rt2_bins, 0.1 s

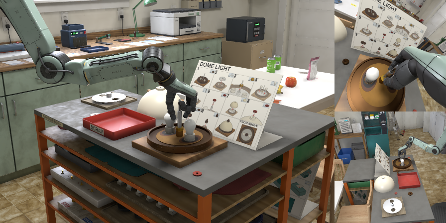R 653 -158 132, -1 13 -99, 100 9 0, 16, tips 20 32 149, 20 81 150, 8 52 90, -14 48 80. Base. Camera 147 -1456 606, 32 90 -31, 94 -33 -1

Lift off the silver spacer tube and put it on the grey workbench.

0 128 128 128 128 128 128 232 128 131 128 128 126 128 128 128 128 128 128 128 128 128 128
